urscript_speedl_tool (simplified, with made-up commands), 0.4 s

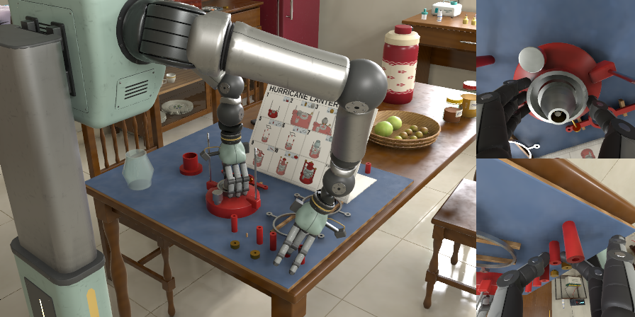R 110 819 1136, -49 87 10, -20 0 -98, 11, tips 0 -16 144, 23 87 141, 0 13 145, -23 91 139. L -38 781 1402, 0 100 -1, -32 1 95, 87, tips 0 56 144, 23 -45 146, 0 -49 146, -23 -45 146. Base. Camera 863, -1 44 90, 100 3 0

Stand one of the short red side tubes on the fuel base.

right: speedl(in_tool([-0.024, -0.001, -0.041, 0.00, 0.00, 0.00]), a=5)
right: rq_move(255)
right: set_thumb([0.000, 0.000, 0.000])
right: set_index([0.000, -0.002, 0.003])
right: set_middle([0.000, 0.000, 0.000])
right: set_ring([0.000, -0.010, 0.007])
left: speedl(in_tool([0.000, 0.000, 0.000, 0.00, 0.00, 0.00]), a=5)
left: rq_move(81)
left: set_thumb([0.000, 0.006, 0.000])
left: set_index([0.000, 0.000, 0.000])
left: set_middle([0.000, -0.010, 0.000])
left: set_ring([0.000, 0.000, 0.000])
set_base([0.000, 0.000, 0.000])
